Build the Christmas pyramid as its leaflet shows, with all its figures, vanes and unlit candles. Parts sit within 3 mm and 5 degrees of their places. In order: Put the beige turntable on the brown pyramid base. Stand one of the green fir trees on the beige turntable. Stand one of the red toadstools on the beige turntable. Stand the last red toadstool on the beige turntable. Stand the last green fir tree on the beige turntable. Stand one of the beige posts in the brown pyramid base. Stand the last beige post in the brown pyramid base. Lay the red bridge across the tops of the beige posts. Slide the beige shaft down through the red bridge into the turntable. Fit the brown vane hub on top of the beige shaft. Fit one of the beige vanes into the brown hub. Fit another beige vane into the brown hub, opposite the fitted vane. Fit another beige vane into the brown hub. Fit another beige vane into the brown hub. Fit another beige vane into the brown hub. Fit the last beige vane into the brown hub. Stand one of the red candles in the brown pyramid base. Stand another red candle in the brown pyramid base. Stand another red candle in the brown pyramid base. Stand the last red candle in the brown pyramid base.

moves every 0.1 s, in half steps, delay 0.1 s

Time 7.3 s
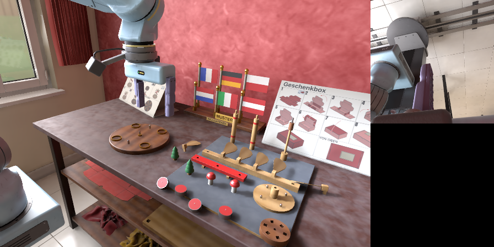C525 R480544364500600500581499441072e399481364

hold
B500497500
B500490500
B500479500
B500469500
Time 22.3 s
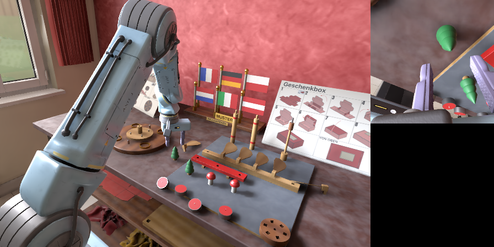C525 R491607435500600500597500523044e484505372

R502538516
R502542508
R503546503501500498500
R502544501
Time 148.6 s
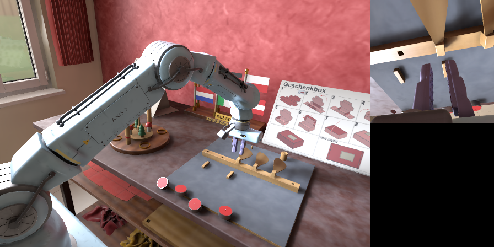C525 R552608424498600498582500442016e493525381

hold
hold
R504516505499500498507
R507530509
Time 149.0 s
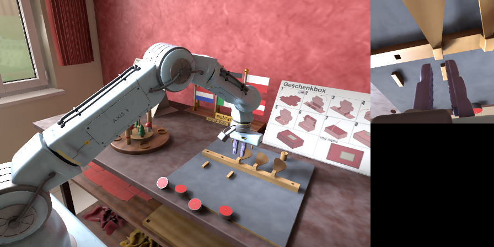C525 R552609424499600498581500442016e493525381

R508534506
R506528498
R503516497
hold
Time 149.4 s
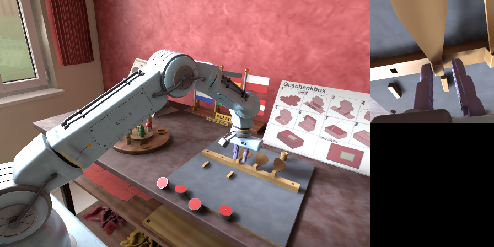C525 R554615425499600498581499442023e495529383

R500500500
hold
R500500500500498500477
hold
hold
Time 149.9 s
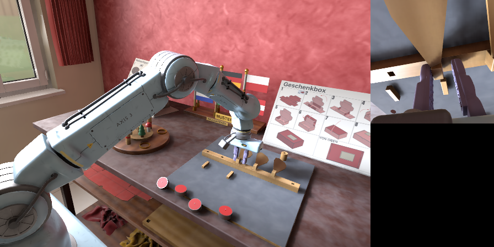C525 R554616425499600498582499442020e495530383

hold
hold
hold
R500498500
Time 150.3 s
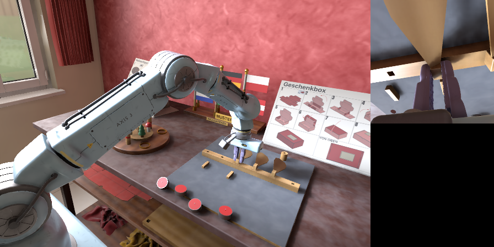C525 R554616425499600498582499442011e495530382

R501482502
R499462502500502500500
R490436507500506500500
R475432514500514500500
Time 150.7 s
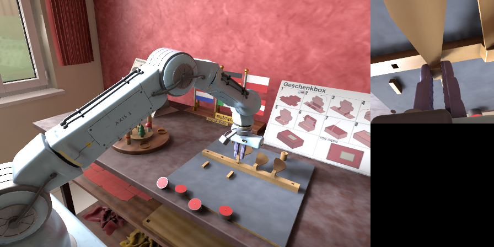C525 R554610425499600498581500441010e495528382

R447440526500530500500
R423450537500544500500
R413454546500550500500
R411454544500550500500
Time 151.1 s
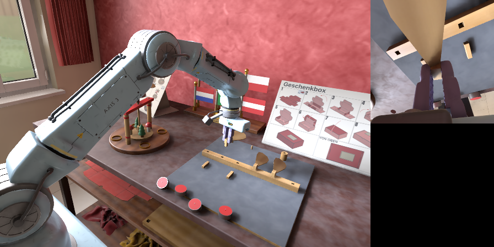C525 R541597432499600499563500422010e485518384

R411456544498550501500
R411456544500552500500
R411456546500552500500
R411456544500550500500
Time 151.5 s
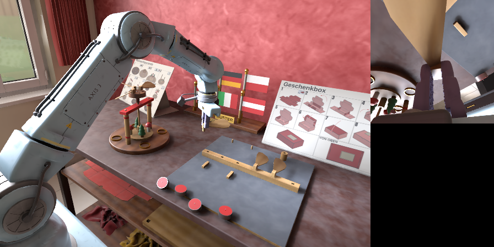C525 R521588442499600499528500404010e470509388

R413458544500550500500
R411456544500550500500
R411456544500550500500
R413456546500550500500
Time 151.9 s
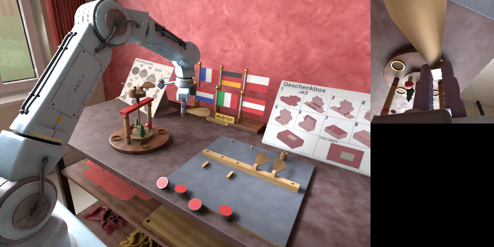C525 R501578452499600500490500400010e455504391

R411456546500552500500
R411456544500552500500
R413458544500550500500
R411458544500550500500
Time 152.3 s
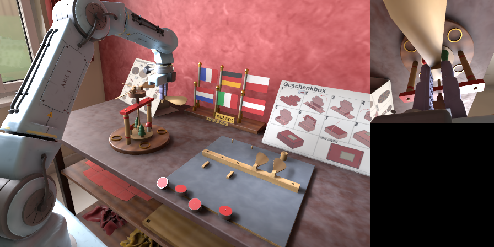C525 R482568462499600500453500412010e442502394

R413458544499550498500
R418462540499546498500
R442486529500534500500
R466508518500520500500
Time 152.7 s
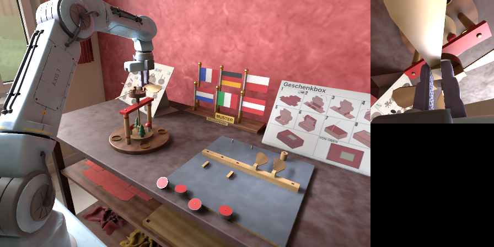C525 R463560471500600500425500434010e431503397

R488512508
R496506501500502500500
hold
hold
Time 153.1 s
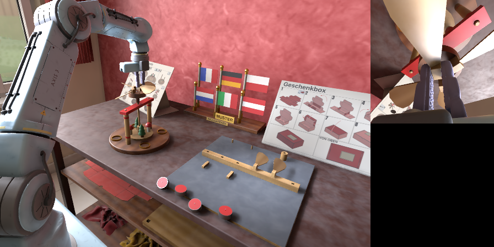C525 R461561473500600500421500439010e428504398

R496506501
R492510502499500498500
R494512502
R498510501
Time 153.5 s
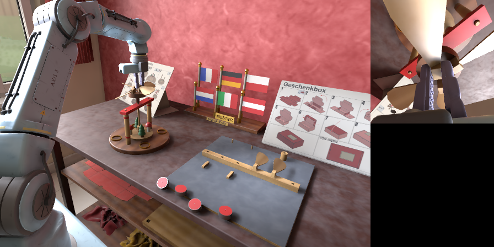C525 R460563473501600500421500439010e428504399

R500512500
R500514500
R502514499
R502508499
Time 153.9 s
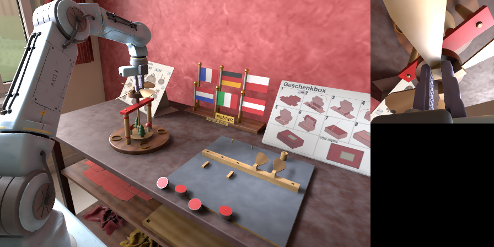C525 R460566473501600500421500439010e427505399

R502504499
R501504498500502500500
hold
R502500499
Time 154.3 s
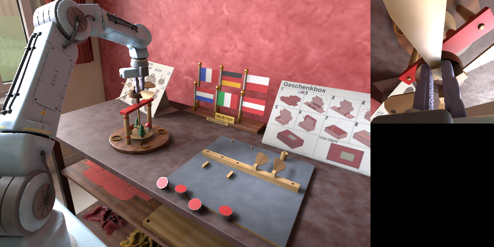C525 R460567473501600500420500440010e428505399

hold
hold
hold
R500500500500500500510
R500500500500500500505
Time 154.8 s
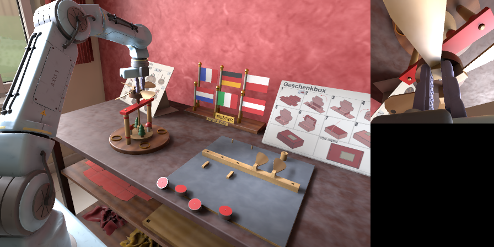C525 R460567473501600500420500440010e428505399

hold
hold
hold
hold
R500480500
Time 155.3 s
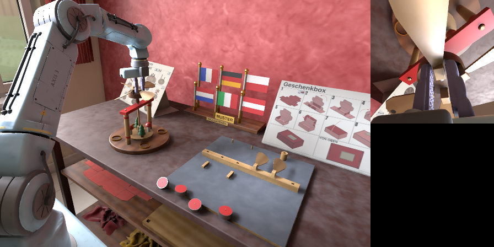C525 R460567473501600500420500440016e428505399

R500456500
R508432498502496499500
R520424490500490500500
R549458474500476500500
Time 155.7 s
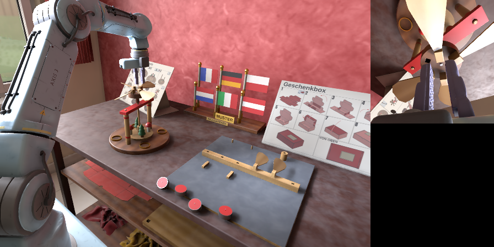C525 R461556472501600500422501438016e428503398

R578502459501460502500
R590532451499454502500
R590542451498456501500
R587544454500456500500
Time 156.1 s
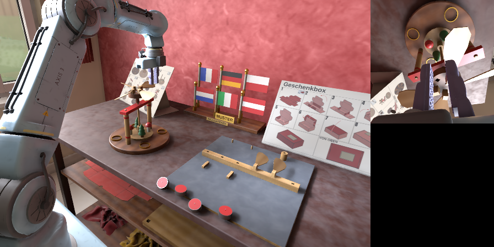C525 R478557463500600500443500418016e437501393

R587542454500456500500
R588544452498456501500
R588544452498456501500
R587544454500456500500
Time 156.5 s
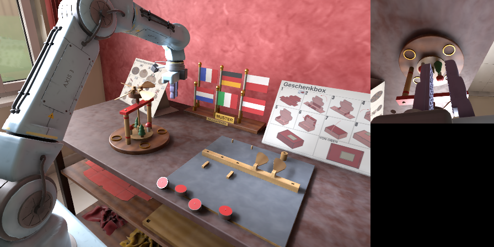C525 R497567452500600499474499404016e447500390

R586542452500456500500
R586542452500456500500
R587544454500456500500
R586544452500456500500
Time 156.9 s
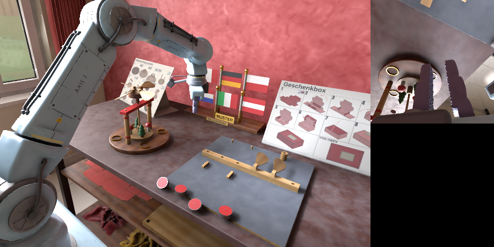C525 R516576442500600499508499400016e460503387

R586542452498456501500
R586542452499454502500
R587544454501456502500
R586544452500456500500
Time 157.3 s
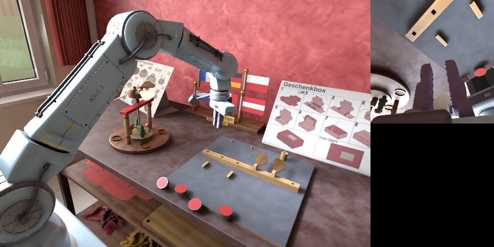C525 R535586431499600498541499409016e474509384

R586544452500456500500
R587544454500456500500
R583544455500456500500
R572550461501462502500
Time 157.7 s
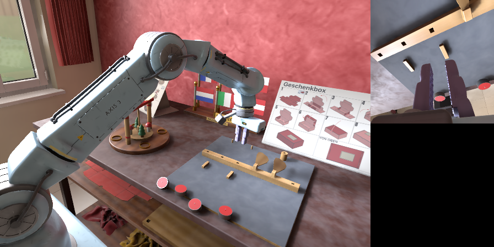C525 R555595421499600498569499428016e488519380

R556554469501472502500
R532550482502482499500
R513540494
R504522499499498498500
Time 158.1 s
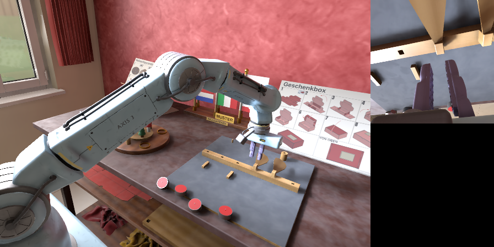C525 R565606415498600498581500442016e499529377

hold
hold
hold
hold
R503516503500502500507
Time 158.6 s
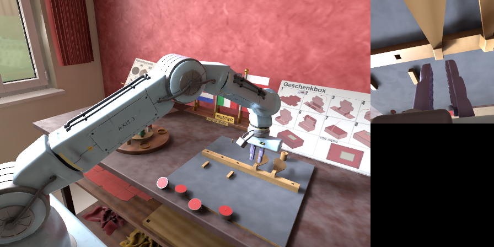C525 R565608415499600498582500442016e500531377

R506532507
R507538504
R506530498
R503516497
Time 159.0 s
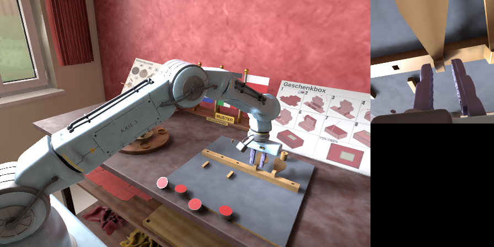C525 R566614416499600498581500442023e501534378

hold
hold
R500500500500500500477
hold
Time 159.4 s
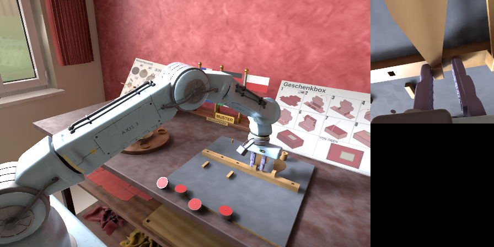C525 R567616415499600498581500442023e502536378

hold
hold
hold
hold
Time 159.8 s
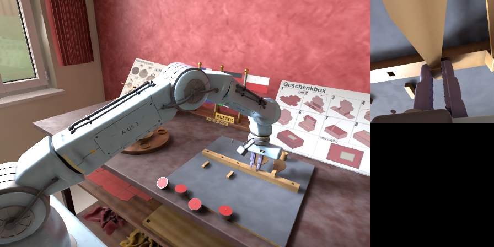C525 R567616415499600498581500442011e502536378

R500496500
R501480502
R501460502
R501436502
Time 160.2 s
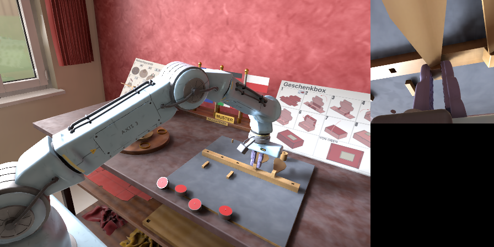C525 R567613415499600498581500442011e502535378

R497418503500498500500
R476412511500486500500
R453416524500474500500
R429430535500462500500
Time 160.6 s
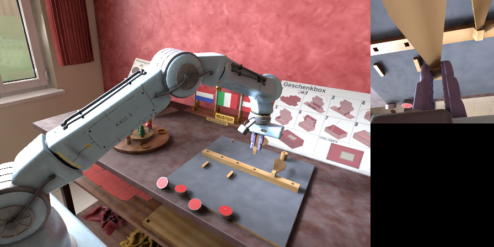C525 R563595417499600498585499448010e498527377

R416446541500452500500
R409456545500448500500
R407460545501450502500
R407460545501448502500
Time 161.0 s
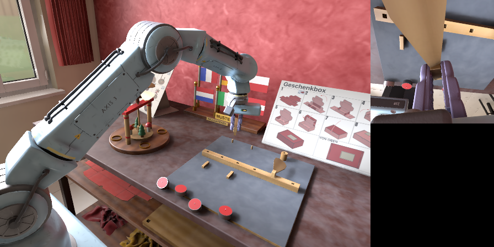C525 R545584427501600498598499481010e486514377

R407460545500448500500
R407462545500448500500
R407462545501448502500
R407460545501448502500
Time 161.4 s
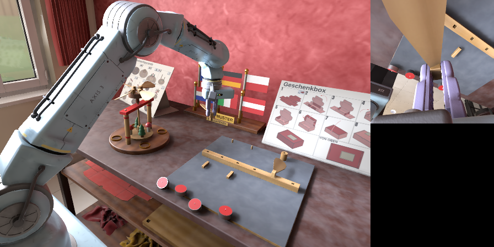C525 R524575437501600498598499522010e475505377

R407462547500450500500
R407462547500450500500
R407462545501448502500
R407460545501448502500
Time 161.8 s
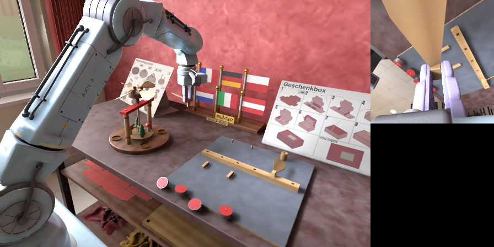C525 R504566448502600499582499558010e466500378

R405460546501448502500
R405462546500448500500
R407462545500448500500
R407462547501450502500
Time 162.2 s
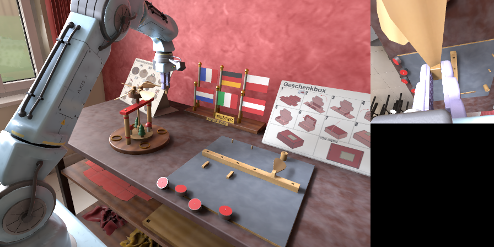C525 R483558458502600499552500585010e458498381

R407462547501450502500
R407464545500448500500
R410472542500450500500
R418496540501456502500
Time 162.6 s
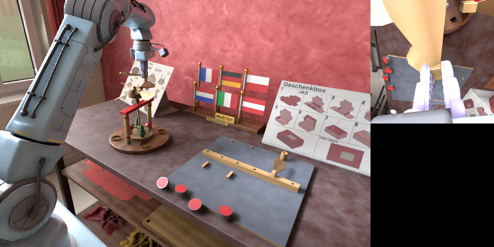C525 R462549468502600500515500599010e452500387

R431520534501462502500
R453540524500472500500
R473550514500484500500
R487550506
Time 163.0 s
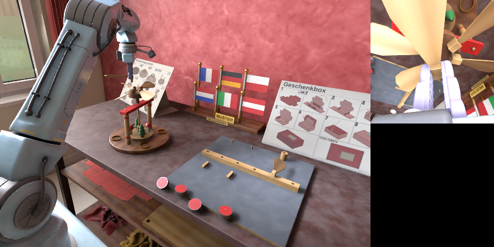C525 R449555475501600500490500599010e447503394

R496542501
R500522500
hold
R500500500
